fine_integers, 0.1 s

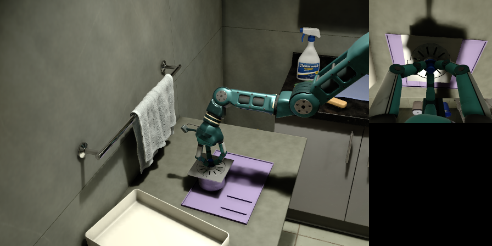R 574 148 112, 0 0 -100, -34 -94 0, 22, tips 0 -20 151, 17 10 152, -16 9 152. Camera -1 1139 1051, 47 -69 -56, -85 -52 -7
57440,14832,11238,30923,-5458,-36,2164,0,-1953,15142,1670,964,15199,-1606,927,15228

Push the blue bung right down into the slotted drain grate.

57441,14833,12098,30925,-5461,-36,2449,0,-2039,15185,1985,1094,15214,-1957,1128,15230
